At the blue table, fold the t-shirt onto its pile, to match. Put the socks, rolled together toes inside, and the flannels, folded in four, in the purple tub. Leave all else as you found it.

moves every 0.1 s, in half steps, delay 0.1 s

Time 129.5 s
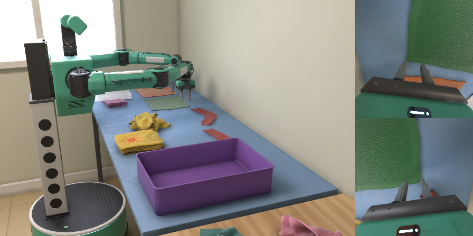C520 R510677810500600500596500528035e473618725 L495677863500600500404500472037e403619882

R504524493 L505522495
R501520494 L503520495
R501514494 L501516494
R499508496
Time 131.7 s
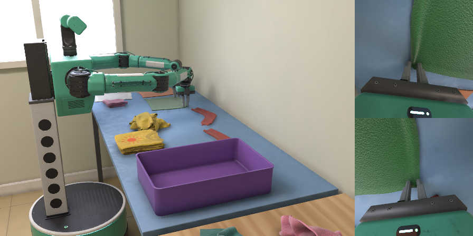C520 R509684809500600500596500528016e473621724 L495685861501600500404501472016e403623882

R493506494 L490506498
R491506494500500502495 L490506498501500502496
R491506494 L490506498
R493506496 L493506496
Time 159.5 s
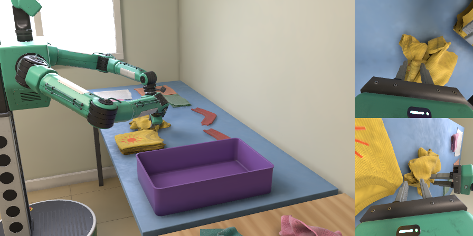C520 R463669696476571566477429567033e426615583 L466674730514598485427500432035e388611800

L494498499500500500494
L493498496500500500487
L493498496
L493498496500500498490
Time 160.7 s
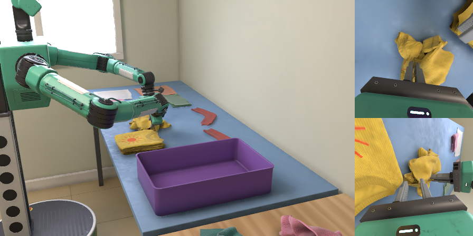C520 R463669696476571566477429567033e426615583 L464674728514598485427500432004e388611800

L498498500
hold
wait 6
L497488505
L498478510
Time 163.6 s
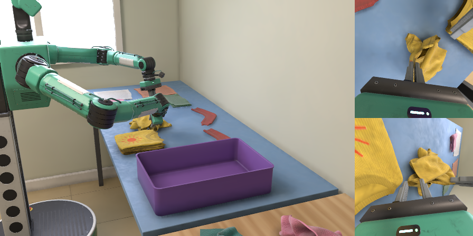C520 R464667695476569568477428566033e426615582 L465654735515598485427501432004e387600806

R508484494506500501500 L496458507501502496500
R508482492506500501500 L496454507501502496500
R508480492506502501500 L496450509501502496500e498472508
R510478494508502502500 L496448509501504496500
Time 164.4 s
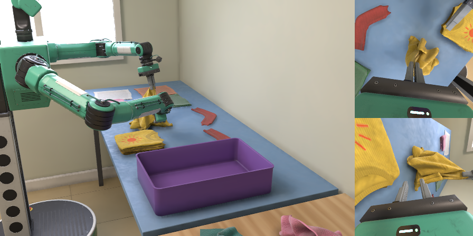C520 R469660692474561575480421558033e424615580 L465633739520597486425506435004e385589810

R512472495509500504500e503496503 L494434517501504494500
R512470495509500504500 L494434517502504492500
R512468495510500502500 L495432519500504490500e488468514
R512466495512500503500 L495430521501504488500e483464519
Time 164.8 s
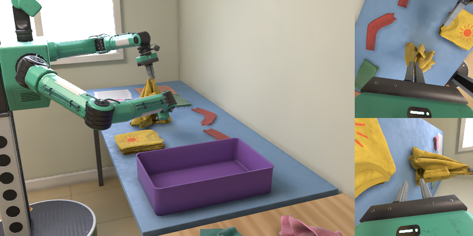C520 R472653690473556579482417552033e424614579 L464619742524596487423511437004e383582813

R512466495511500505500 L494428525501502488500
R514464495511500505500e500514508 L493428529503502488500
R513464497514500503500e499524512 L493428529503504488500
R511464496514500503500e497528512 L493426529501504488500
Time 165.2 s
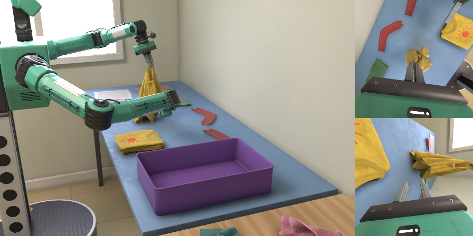C520 R476646689471547583484412545033e423617580 L463603748533594487423519439004e379575817

R511464496511500505500e498530516 L492428527501504488500
R511464498511500505500e500530518 L492428527501502486500
R510466500512500503500e501528521 L492430527501502488500
R508468502512500503500e501526521 L490432524501504488500
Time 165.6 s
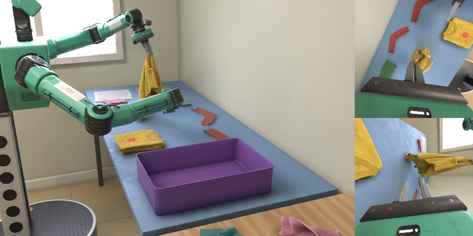C520 R479639688470539587487408536033e423622583 L462588754541590487424526440004e374569821

R508470502511500505500e505522524 L491436522503504486500
R507470504509500504500e505518522 L491436519506502485500
R507472506510500502500e505516522 L492438515506502485500
R507474504510500502500e505516522 L490440514506502485500
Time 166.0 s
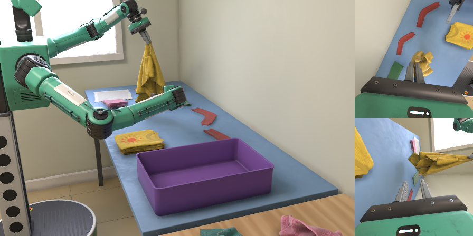C520 R481632689469531590490405529033e423626586 L461574758550586488426535443004e370563823

R505474503509500504500e505514522 L492444515506502485500
R505476503507500504500e503514521 L492446515506502485500
R505478503508500502500e505514522 L493450513505502487500
R503480505508500502500e503516521 L493452511505502489500
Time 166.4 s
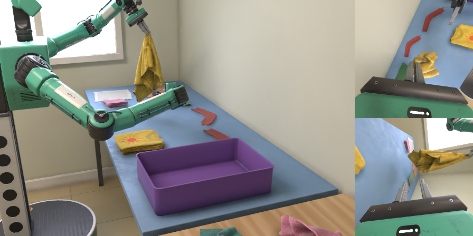C520 R483628689468524592492403523033e423629590 L460562761559580491429545446004e367559824

R503480503506500501500e503514521 L493456511505502489500
R503482503506500501500e504512519 L494460509505502489500
R501484502506500501500 L494464509504500491500
R501486502506500501500 L494468507502500492500
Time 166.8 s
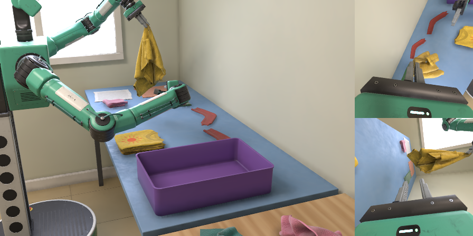C520 R484624690468519593493402518033e424632592 L459553763565576493432553448004e365556825

L495480503501502494500
hold
hold
hold
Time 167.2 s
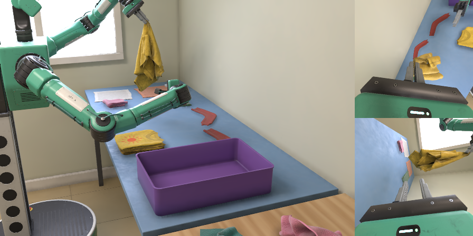C520 R485623690468517593494402516033e424632593 L459550764567574493434555449004e365556825

hold
hold
L496498499
hold
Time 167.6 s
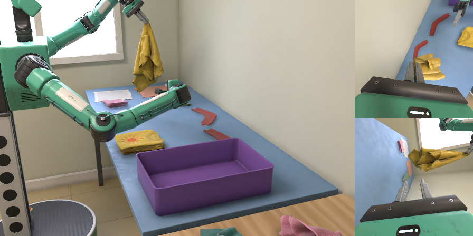C520 R485623690468517593494402516033e424632593 L459550763567574493434555449004e365556825

hold
hold
hold
hold
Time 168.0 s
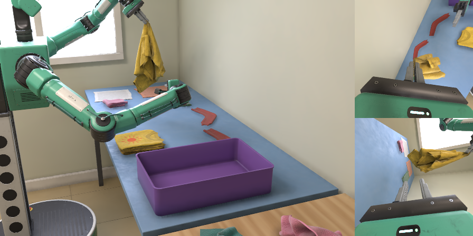C520 R485623690468517593494402516033e424632593 L459550763567574493434555449004e365556825

hold
hold
hold
hold
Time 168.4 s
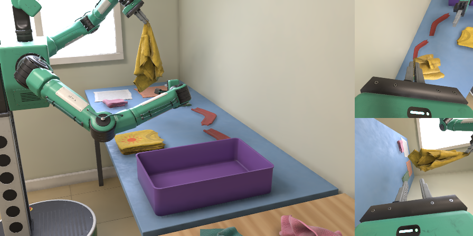C520 R485623690468517593494402516033e424632593 L459550763567574493434555449004e365556825

hold
hold
hold
hold
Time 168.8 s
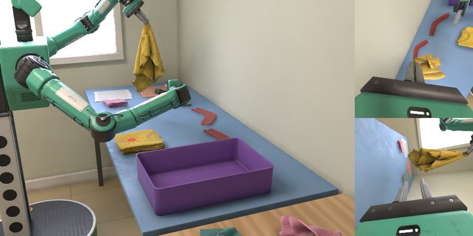C520 R485623690468517593494402516033e424632593 L459550763567574493434555449004e365556825

hold
hold
hold
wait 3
R497494503499500506500
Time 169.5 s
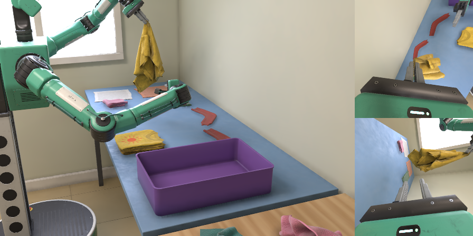C520 R485623690468517593494402516033e424632593 L459550763567574493434555449004e365556825

R499490506497502514500
R498490510498502518500
R495490511498500518500
R495488511497500520500
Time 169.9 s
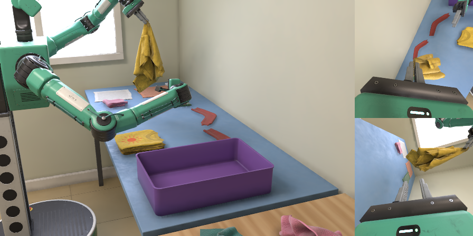C520 R485621692467515593506402518033e425632594 L459550763567574493434555449004e365556825

R497486514497502522500
R496486516496502524500
R496486516496502524500
R496486518496502526500
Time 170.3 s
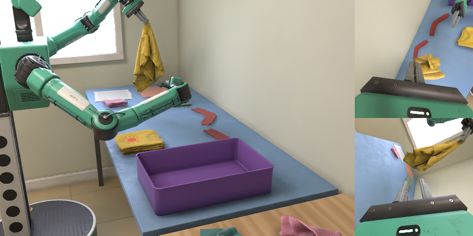C520 R484619695465511593523405520033e426631596 L459550763567574493434555449004e365556825

R495486519497502528500e507494512
R495486521497502530500
R495486521494502532500
R494484525494502532500
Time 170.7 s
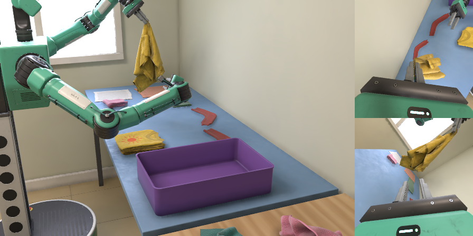C520 R484616699465506593545414523033e427631598 L459550763567574493434555449004e365555825

R492484525496502532500
R492486525496502532500
R493486527494502532500e505496512
R491484529494502532500e507494512
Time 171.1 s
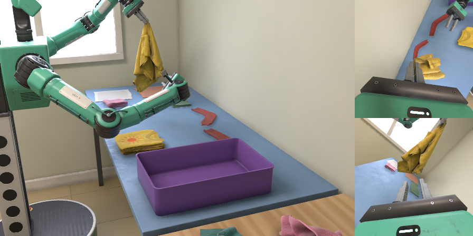C520 R483613705466501594565428525033e428630600 L459550763567574493434555449004e365555825

R491486529496502532503
R491488529496502532500
R491488529496500532505e503516530
R491488529496498532500e503516532
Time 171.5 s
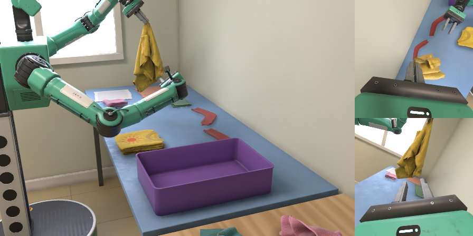C520 R482611711467495594581447526041e428632603 L459550763567574493434555449004e365555825

R491490531496496532505e505508530
R491488531497496530500e505508532
R491488531495498528505e502516535
R491490529496498526500
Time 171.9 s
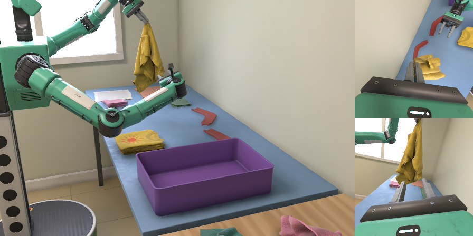C520 R480609718466491594590468529051e428635609 L459550763567574493434555449004e365555825

R489490530498498526504
R489492528498498524500
R490492526497498522503
R492492525497498520500e502508525
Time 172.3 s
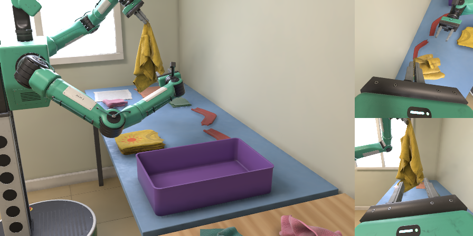C520 R478608725467486593594486531058e429636613 L459550763567574493434555449004e365555825

R492492523497498520500
R493494521498498518500
R492494517499498514500e499508522
R494496509
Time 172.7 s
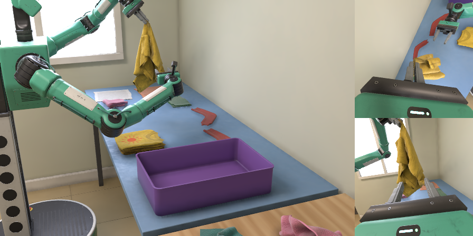C520 R477606729468483593595499533058e429638617 L459550763567574493434555449004e365555825

R495498503500500502503
R498498500
hold
hold
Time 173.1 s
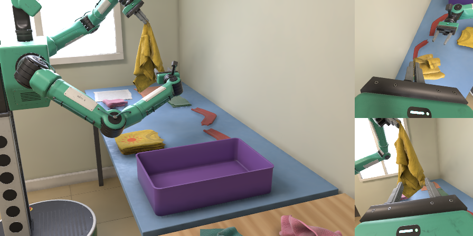C520 R477606730468483593595500533061e428638617 L459550763567574493434555449004e365555825

hold
R494498509504500501500
R489498520506500501500
R484498531506500501500
R483496535508500502500
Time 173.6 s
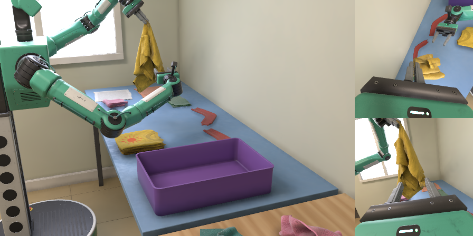C520 R476606733468480593595500533061e428640621 L459550763567574493434555449004e365555825

R482496539510500502500
R482496541509500504500
R480496542507500504500e497508536
R480494542506500501496
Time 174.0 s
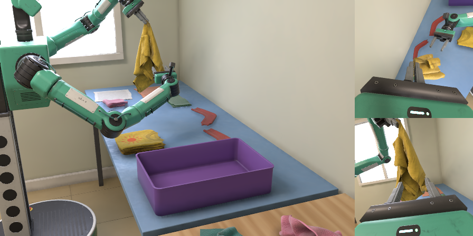C520 R473606742468474591594500533061e426643628 L459550764567574493434555449004e365555825

R482488539506500501500
R484486533506500501500
R485488527
R489490522502502500500
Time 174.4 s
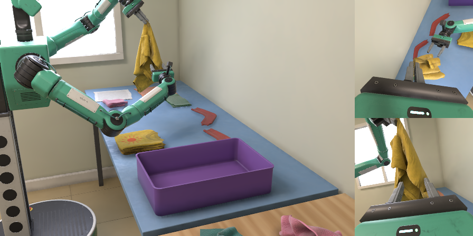C520 R469604750468470590594500533057e426644635 L459550764567574493434555449004e365555825

R493492513
hold
hold
hold
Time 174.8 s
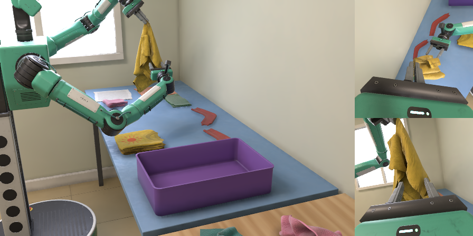C520 R468603752469469590595500532057e426645636 L459550764567574493434555449004e365555825

hold
hold
R499498496
hold
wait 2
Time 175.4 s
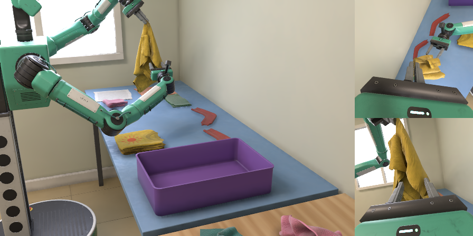C520 R469603752469469590595500532057e426645636 L459550764567574493434555449004e365555825

hold
hold
hold
R496498499500498500482
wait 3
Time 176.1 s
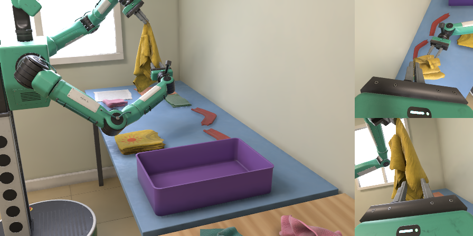C520 R468603752468469590594500533039e426644636 L459550764567574493434555449004e365555825

R499496498500502500484
hold
R499498498
hold
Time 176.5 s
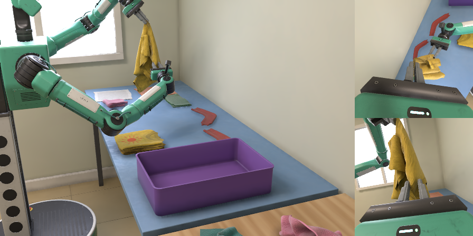C520 R469603752469469590595500532023e426645636 L459550764567574493434555449004e365555825

hold
hold
hold
hold
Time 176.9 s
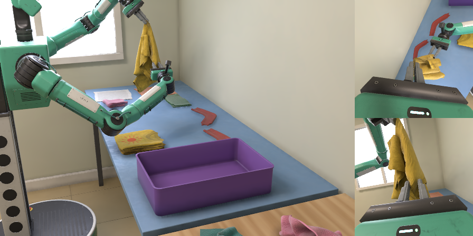C520 R469603752469469590595500532023e426645636 L459550764567574493434555449004e365555825

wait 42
R498498500500500500490
R498498500500500500490
R497498497500500500490
R497498497500500500496
hold
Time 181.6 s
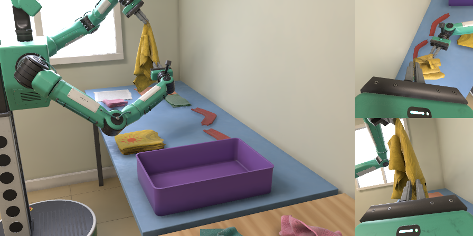C520 R469603752469469590595500532007e426645636 L459550764567574493434555449004e365555825

hold
R498498500500500500495
hold
hold
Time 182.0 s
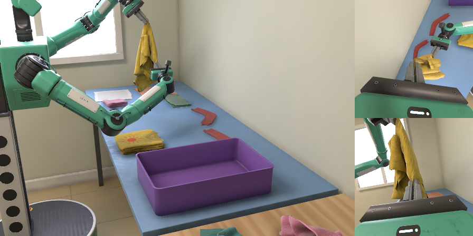C520 R469603752469469590595500532004e426645636 L459550764567574493434555449004e365555825

hold
hold
hold
hold
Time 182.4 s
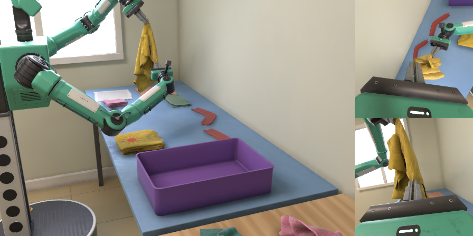C520 R469603752469469590595501532004e426645636 L459550764567574493434555449004e365555825

hold
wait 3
R500484492492498506500 L498502508496502499500
R501472486484496515500e525466473 L500508518492506498500
R502468484481496518500e530456468 L501512523490508500500
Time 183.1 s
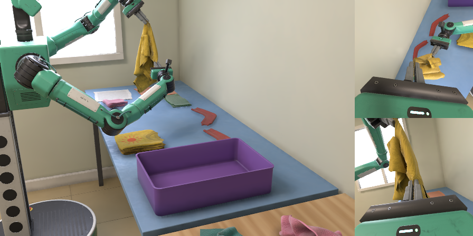C520 R469600751470473591594508534004e428641633 L459551765567574489433554449004e364558827

R502470484481496518500 L501514523488508499500
R504468484481496518500 L502514519488508497500
R501468486479494518500 L502516519490506498500
R501468486479494518500 L500514518490506500500
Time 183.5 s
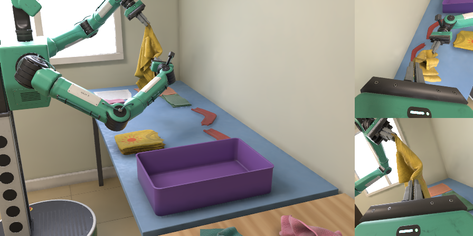C520 R470594748470482594590526534004e433632626 L460555770567572479430550448004e361564831

R501470486481496520500 L500514516490508500500
R501470486481496520500 L501516515490508500500
R501468486481496518500 L503518513490508498500
R499468487479496518500 L503518513490508498500
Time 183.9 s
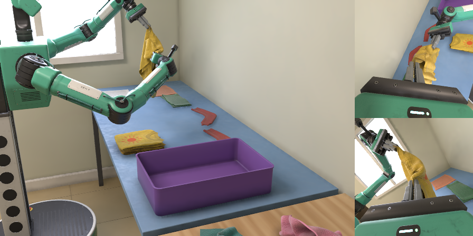C520 R471588745469491595584543532004e437622621 L461559774565569470428546449004e358570834

R499468487479496520500e518444486 L502518509490508500500
R499468487481498520500e515446487 L501520506490508500500
R501468486480500522500e511452488 L503520505488508499500
R499468487482500524500e509456490 L503522503487508501500
